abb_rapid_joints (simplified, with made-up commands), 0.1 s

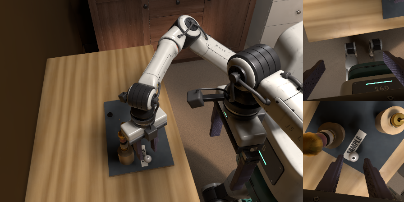R joints 126 24 -111 90 -57 87 -56, 458 -104 68, 0 -1 -100, -91 -42 0, 44. L joints 157 20 -104 86 151 -106 66, 295 75 279, 0 0 -100, 0 -100 0, 128. Torso joints 205. Base. Camera 490 365 807, -8 -68 -73, -99 16 -4
T_ROB_R: MoveAbsJ [126.3,23.8,-111.1,90.0,-57.3,86.6,-55.8], v10, fine, tool0;
T_ROB_R: g_MoveTo 44.1;
T_ROB_L: MoveAbsJ [156.7,20.5,-104.5,86.2,151.2,-105.6,66.2], v10, fine, tool0;
T_ROB_L: g_MoveTo 128.0;
Set_torso [204.6];
Set_base [0.0,0.0,0.0];

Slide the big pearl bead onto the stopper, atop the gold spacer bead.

T_ROB_R: MoveAbsJ [126.1,23.8,-111.2,90.1,-57.5,86.2,-55.7], v40, fine, tool0;
